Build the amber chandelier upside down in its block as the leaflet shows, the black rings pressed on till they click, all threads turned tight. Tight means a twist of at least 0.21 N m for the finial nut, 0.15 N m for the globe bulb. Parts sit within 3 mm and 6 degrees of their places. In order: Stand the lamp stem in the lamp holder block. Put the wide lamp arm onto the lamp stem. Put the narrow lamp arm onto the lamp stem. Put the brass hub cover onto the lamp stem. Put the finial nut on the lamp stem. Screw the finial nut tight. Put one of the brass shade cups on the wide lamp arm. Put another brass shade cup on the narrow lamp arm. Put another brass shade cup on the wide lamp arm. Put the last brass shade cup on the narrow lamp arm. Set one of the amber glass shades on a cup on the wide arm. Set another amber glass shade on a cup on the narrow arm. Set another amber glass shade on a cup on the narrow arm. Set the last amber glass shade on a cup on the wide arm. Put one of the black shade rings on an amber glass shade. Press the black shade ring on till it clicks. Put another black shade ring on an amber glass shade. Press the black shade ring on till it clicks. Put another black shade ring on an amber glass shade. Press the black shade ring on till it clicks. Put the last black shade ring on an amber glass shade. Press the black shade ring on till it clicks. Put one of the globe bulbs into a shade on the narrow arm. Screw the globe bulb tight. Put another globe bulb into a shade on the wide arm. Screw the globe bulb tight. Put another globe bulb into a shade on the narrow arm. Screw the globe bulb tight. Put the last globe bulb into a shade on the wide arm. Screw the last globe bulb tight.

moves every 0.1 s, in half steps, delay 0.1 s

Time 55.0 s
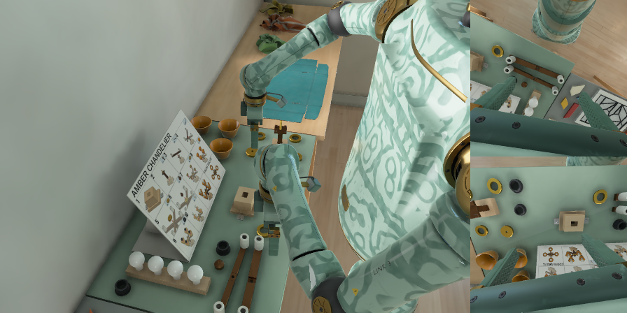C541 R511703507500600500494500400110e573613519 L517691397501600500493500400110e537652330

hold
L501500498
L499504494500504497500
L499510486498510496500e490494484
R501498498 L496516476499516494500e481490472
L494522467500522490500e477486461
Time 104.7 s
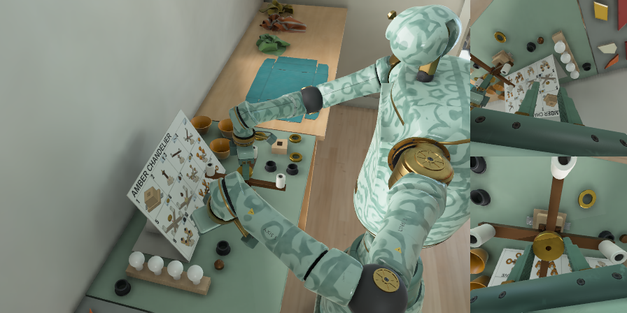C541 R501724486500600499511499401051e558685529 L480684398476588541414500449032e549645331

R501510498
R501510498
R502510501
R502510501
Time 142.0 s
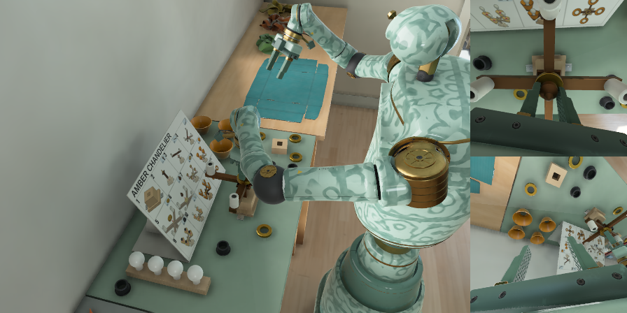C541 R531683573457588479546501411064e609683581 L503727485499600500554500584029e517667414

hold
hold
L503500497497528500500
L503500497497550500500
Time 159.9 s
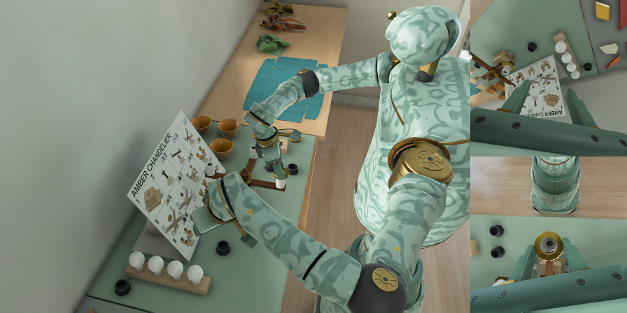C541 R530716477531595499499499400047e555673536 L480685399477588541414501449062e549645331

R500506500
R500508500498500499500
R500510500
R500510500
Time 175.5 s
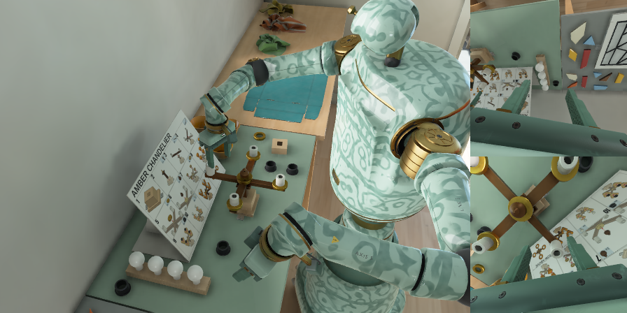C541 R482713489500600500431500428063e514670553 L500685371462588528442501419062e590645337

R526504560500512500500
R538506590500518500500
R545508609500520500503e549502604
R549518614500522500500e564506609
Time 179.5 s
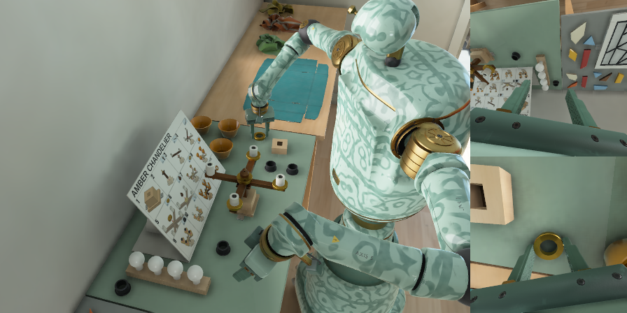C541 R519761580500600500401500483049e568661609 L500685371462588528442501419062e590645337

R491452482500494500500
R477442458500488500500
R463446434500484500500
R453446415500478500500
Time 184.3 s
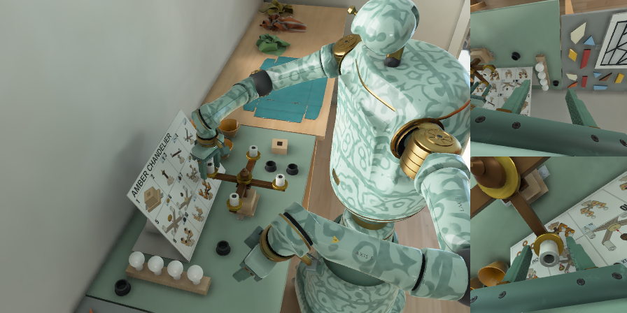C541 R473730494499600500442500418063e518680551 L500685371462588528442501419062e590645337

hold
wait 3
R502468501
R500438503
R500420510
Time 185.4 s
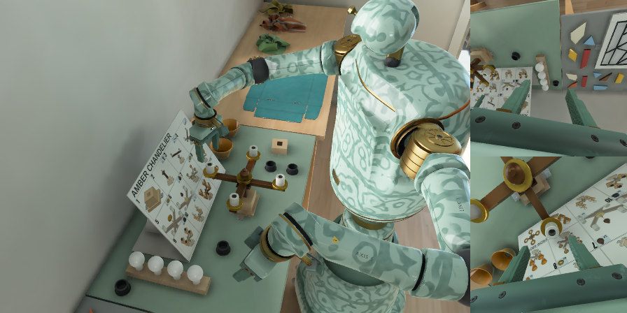C541 R472711499498600500443499418068e515669557 L500685371462588528442501419062e590645337

R485428604505500504506
R484428608505500504500
R485432611503498505506
R485450614503498505500
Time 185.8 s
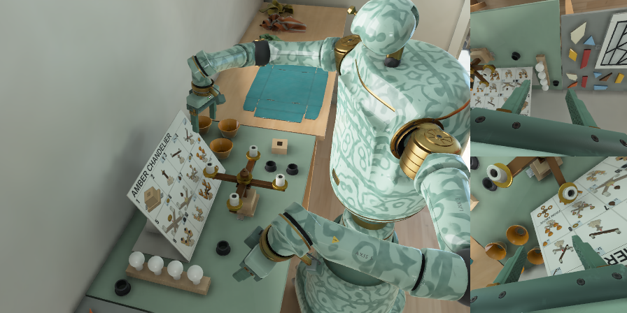C541 R469696521495600503443499418080e519659571 L500685371462588528442501419062e590645337

R484470615506500505505e534492551
R484488615506500505500e534506543
R485504607505500504504e534514538
R487530592503500505500
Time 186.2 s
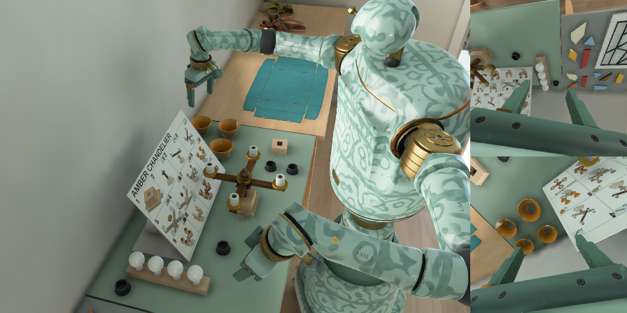C541 R465689545491599505444499417091e526657582 L500685371462588528442501419062e590645337

R489556576505500504503
R490580569503500503500
R489596571502500504504
R489604574503500505500
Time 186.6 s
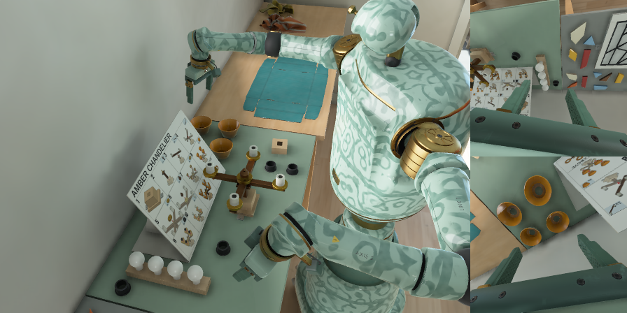C541 R463699563489599507444500417098e533663588 L500685371462588528442501419062e590645337

R489606576503500505504
R491606575503500505500
R489604574503500505503
R490602569
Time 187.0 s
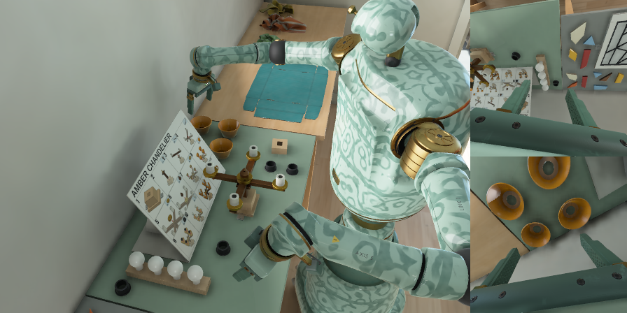C541 R460721579486599509444500417106e539672590 L500685371462588528442501419062e590645337

R491594562502500504500
R493576543
R495556525503500503500
R498530512
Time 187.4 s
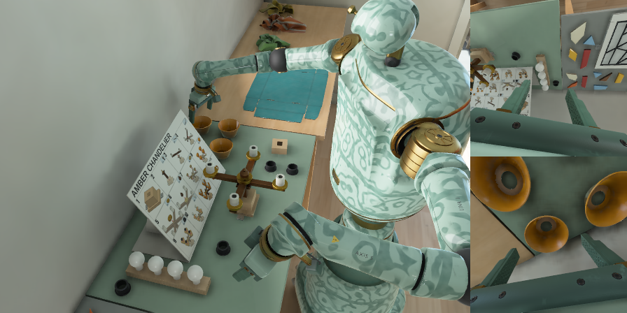C541 R459741592484598510444500417109e539679588 L500685372462588528442501419062e590645337

hold
R500500500
hold
R500504497
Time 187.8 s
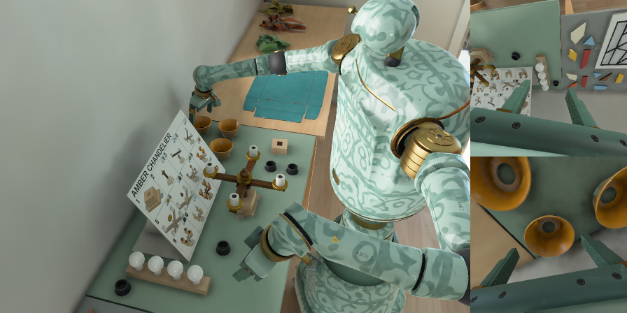C541 R458745593484598511444500417109e539680586 L500685371462588528442501419062e590645337

R498524496499502502500
R498544496499504502500
R498536499500504500500
R498514499
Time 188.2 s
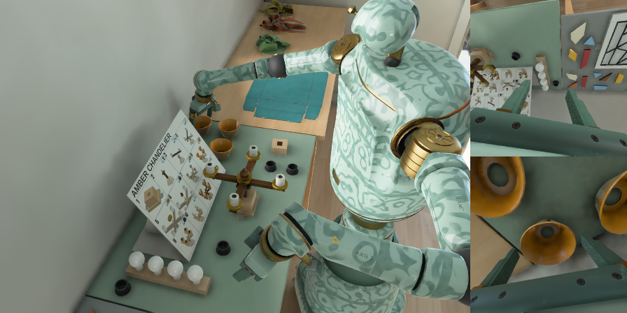C541 R458751593484598511442499419109e538682584 L500685371462588528442501419062e590645337

R500502500
hold
hold
R500498500500500500460
R500498500500500500460
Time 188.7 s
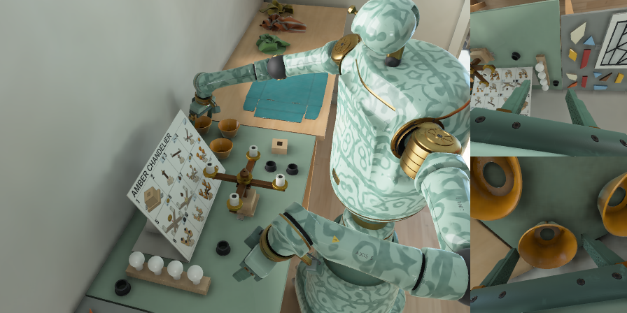C541 R458752593484598511442500419109e537683583 L500685371462588528442501419062e590645337

R501498498500500500460
R501498498500500500490
R502498501500500500490
R500498500500500500490
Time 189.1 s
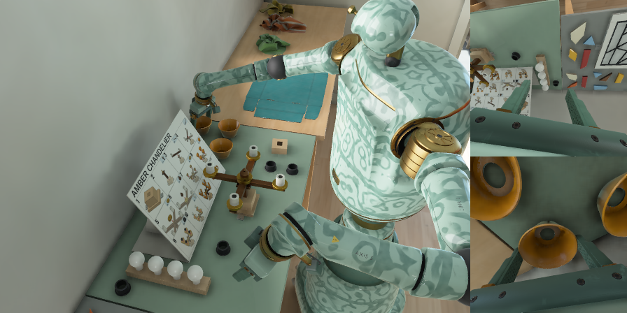C541 R458752593484598511442500419090e537683583 L500685371462588528442501419062e590645337

R500498500
hold
hold
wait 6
R503468493
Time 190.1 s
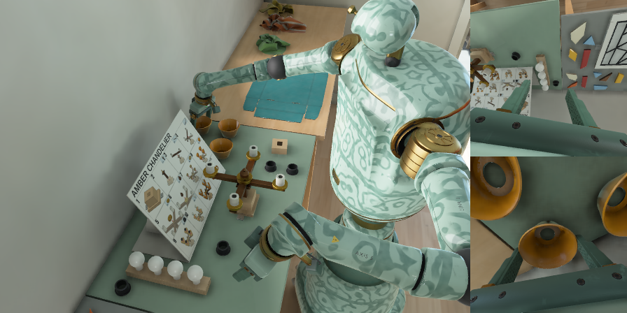C541 R458752593484598511442500419090e537683583 L500685371462588528442501419062e590645337

R507436482
R512412460500498500500
R518402437499496502500
R521394424500496500500
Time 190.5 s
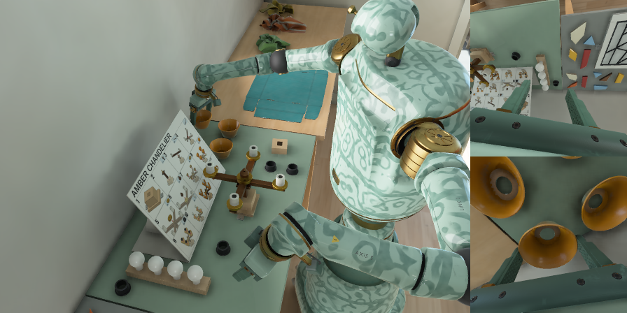C541 R459739587483598511443500418090e540680588 L500685372462588528442501419062e590645337

R523392421498496499500
R522394420498496499500
R522394420498496499500
R522392420498496499500
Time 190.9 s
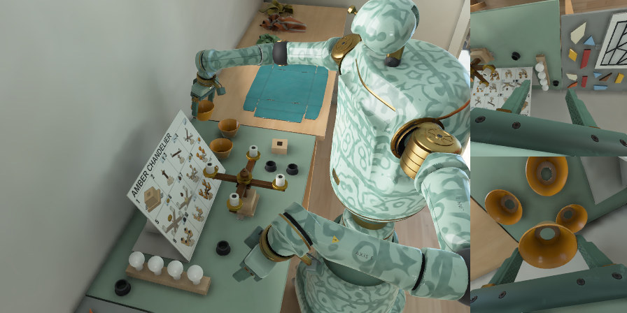C541 R464716570482598511445499416090e540673592 L500685371462588528442501419062e590645337

R522394420498494499500
R520400421
R522412422501496498500
R523438418501496498500
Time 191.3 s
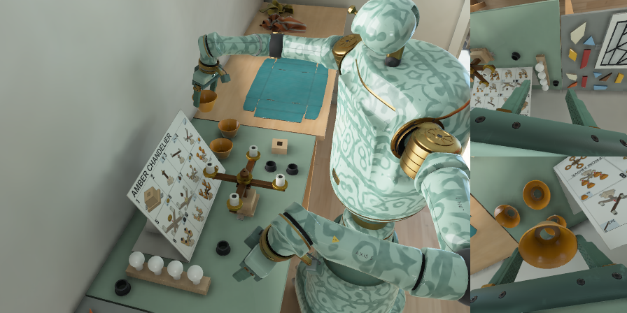C541 R468695554482598510448499415090e535664590 L500685371462588528442501419062e590645337

R523468408500494500500
R527494393498494499500
R530510380498494499500
R534518373500492500500e455508438
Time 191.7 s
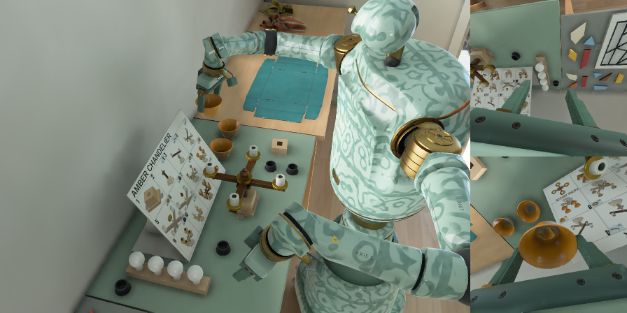C541 R473690533482598510451500413090e527658583 L500685371462588528442501419062e590645337

R534522373499492502500e456512428
R534526373499492502500e458510422
R532524374498492499500e461508414
R534524373498492499500e463502409
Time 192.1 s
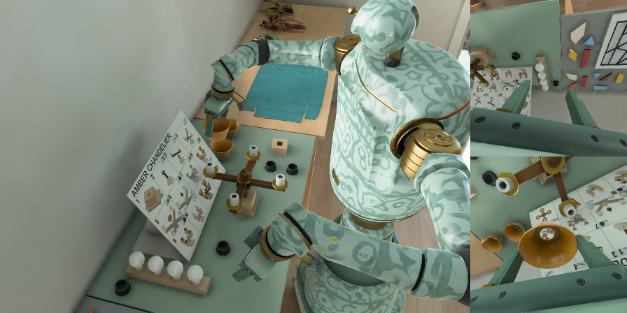C541 R480695506481598509456500410090e518659568 L500685371462588528442501419062e590645337

R532522374499494502500e469492405
R534524373499494502500
R534522376497492500500
R532524382497492500500e492514396
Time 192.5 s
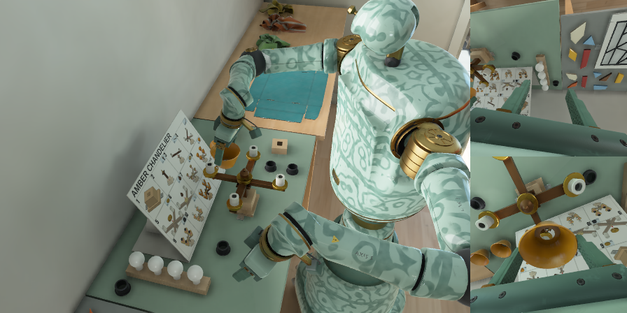C541 R487701479481598508461500408090e511659548 L500685371462588528442501419062e590645337

R527524393499494502500e501520403
R522528422500496500500
R512530453
R505522481497498500500
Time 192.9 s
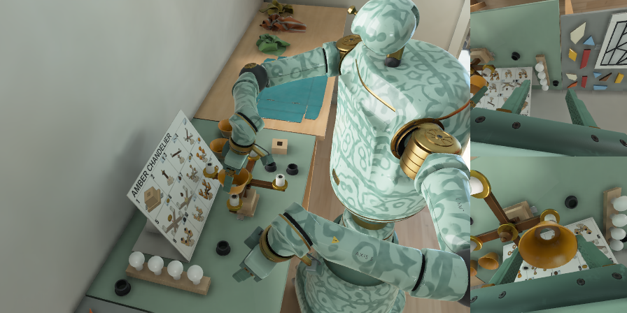C541 R493706459481598508464500407090e510662527 L500685371462588528442501419062e590645337

R501506496
hold
hold
R500500500
R499504502501500498500
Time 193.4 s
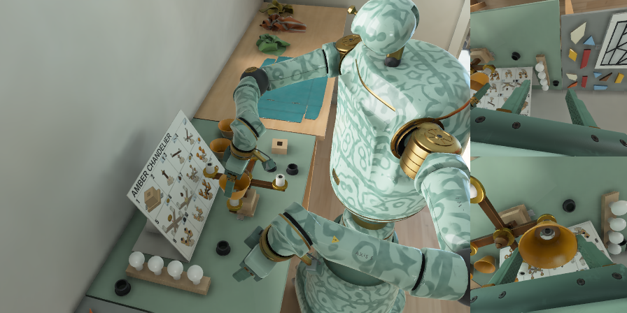C541 R493708458481598506465499406090e511664525 L500685371462588528442501419062e590645337

R497508500
R497508500
R500508500
R502508501
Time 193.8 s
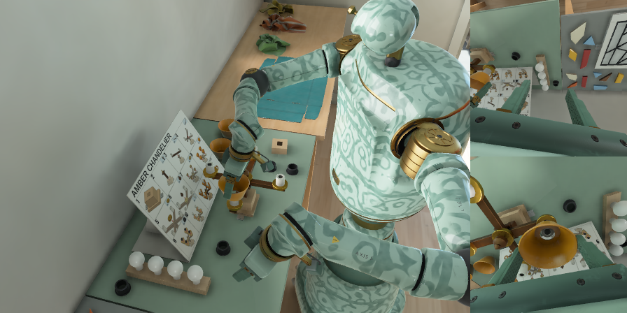C541 R492710457482598507465500406090e511665525 L500685371462588528442501419062e590645337

R502510501
R500510500
R500510500
R502510501
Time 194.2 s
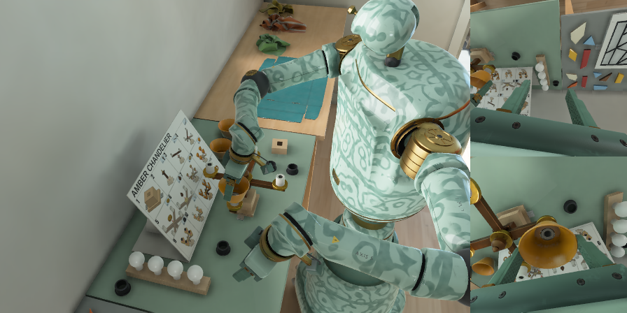C541 R492712458481598507465500406090e512667525 L500685371462588528442501419062e590645337

R502510501
R502508501
R500508500
R500510500
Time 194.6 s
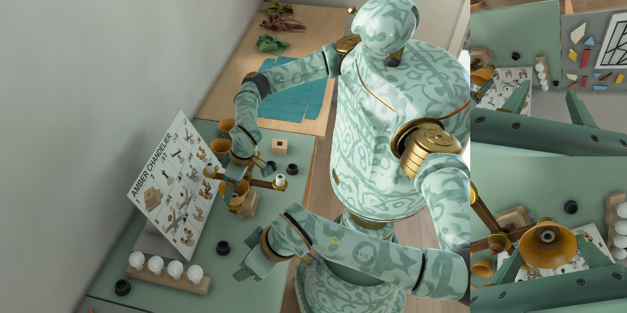C541 R492715458481598507465500406090e512668525 L500685371462588528442501419062e590645337

R502510501
R502510501
R502510501e504514498
R501510498
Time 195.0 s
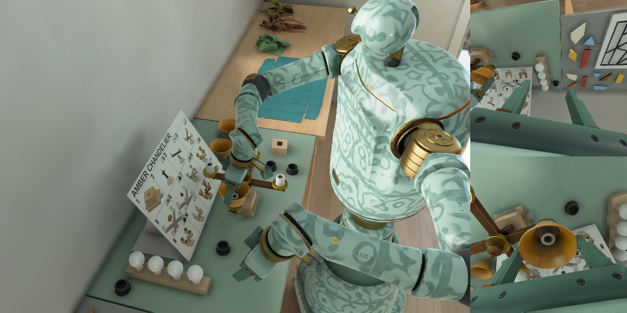C541 R492717458481598507465500406090e513670525 L500685371462588528442501419062e590645337

R501508498500500500517
hold
hold
R500500503
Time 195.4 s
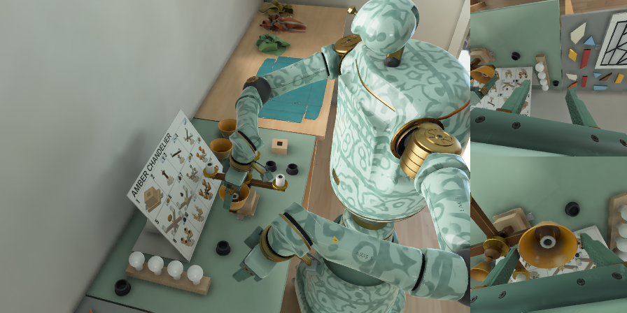C541 R492719457482598507465500406107e513672525 L500685371462588528442501419062e590645337

hold
hold
hold
R502472501
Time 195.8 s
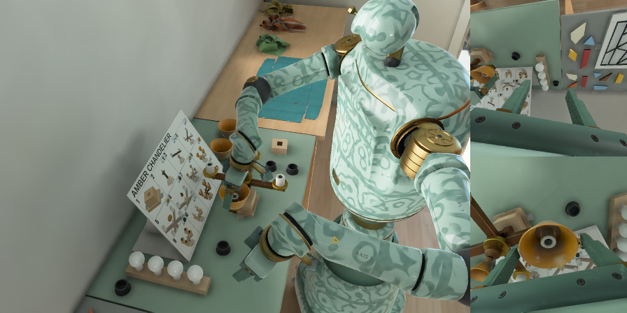C541 R492719458482598507465500406107e513672525 L500685371462588528442501419062e590645337

R501446506
R500446523
R499464546500500497500
R498482578499500494500e496494574
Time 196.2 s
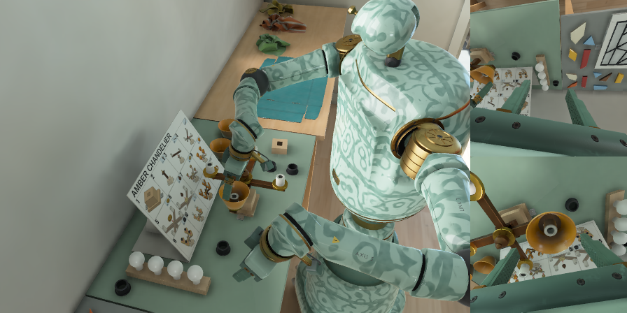C541 R492710461481598507465500406107e511666527 L500685371462588528442501419062e590645337

R497494606499500494500e505506602
R496502623499498494500e515512618
R496508628498498493500e526514624
R497522631e540522622
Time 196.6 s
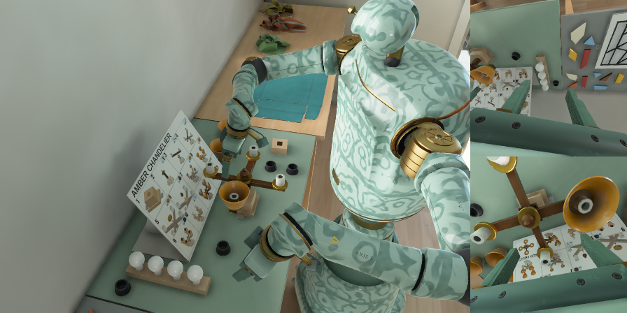C541 R491709483485599505466500406107e512666547 L500685371462588528442501419062e590645337

R498534630499500494500e553530613
R498540627499498494500
R498544627499498494500
R496544626499500494500
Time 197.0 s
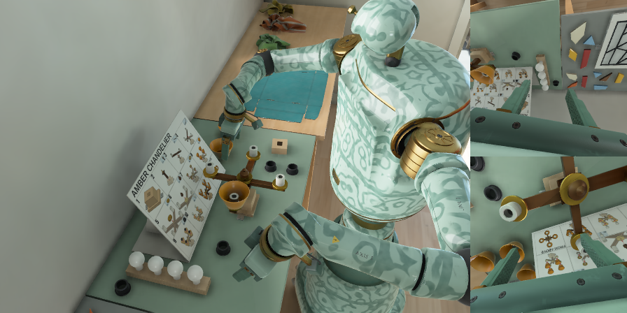C541 R490716510488599504467500406107e523672572 L500685371462588528442501419062e590645337

R497544624499500494500
R497544624499498494500e573508572
R498542627499498494503
R497542624499500494500
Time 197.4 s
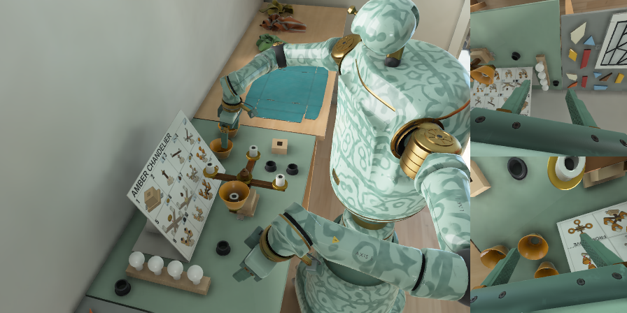C541 R489726537493600502468500405108e538674589 L500685371462588528442501419062e590645337

R497542624499500494500
R497542624499498494500
R497540624498498496500
R497540618498498496500
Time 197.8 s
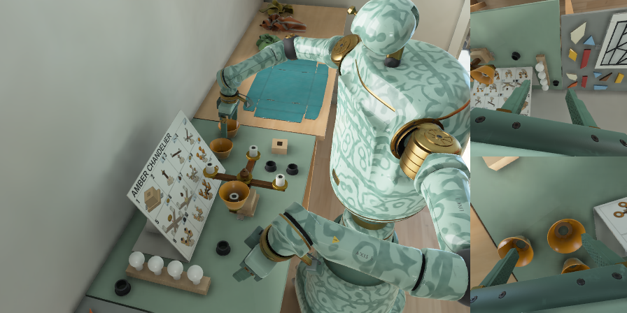C541 R489735563497600501469500405110e551671599 L500685371462588528442501419062e590645337

R497540608
R499536584500500497500
R499532556
R500520526
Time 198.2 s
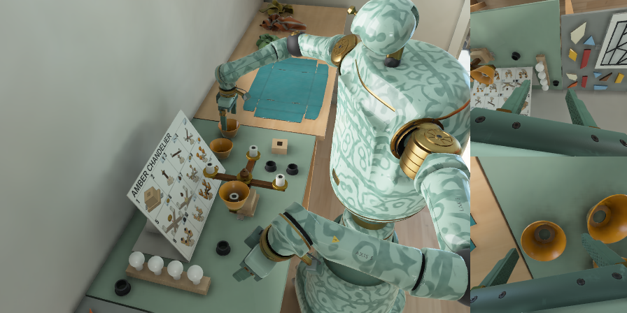C541 R488743584500600500469500405110e556670603 L500685371462588528442501419062e590645337

hold
R500500500
hold
R500502500
R500514497
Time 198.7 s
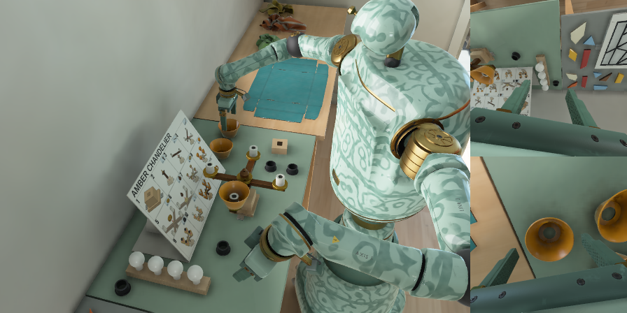C541 R488745586500600500469500405110e556670602 L500685371462588528442501419062e590645337

R500528497
R500532497
R500526500
R500518500
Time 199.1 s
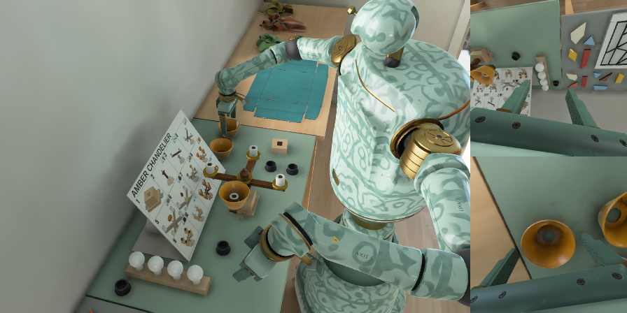C541 R488750586500600500469500405110e555673601 L500685371462588528442501419062e590645337

R500510500
hold
hold
R500498500500498500460
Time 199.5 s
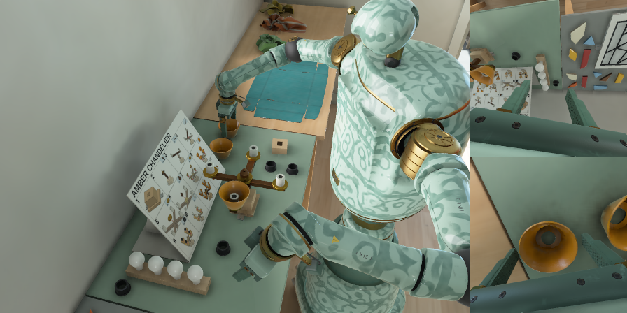C541 R488752586500600500469500405110e555674600 L500685371462588528442501419062e590645337

R500498500500498500460
R500498500500500500460
R502498501500500500490
R502498501500500500490
R500498500500500500490
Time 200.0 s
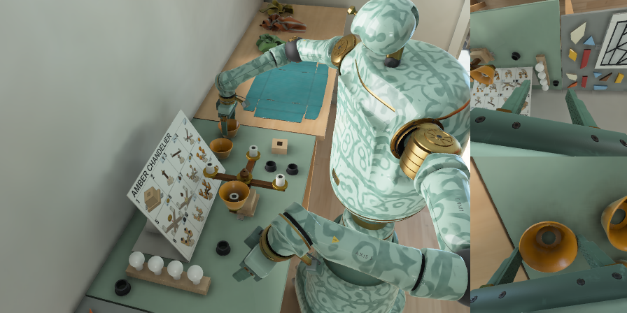C541 R488752586500600500470500405093e555674600 L500685371462588528442501419062e590645337

hold
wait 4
R503470493
R508442481500498500500
R519422454500494500500
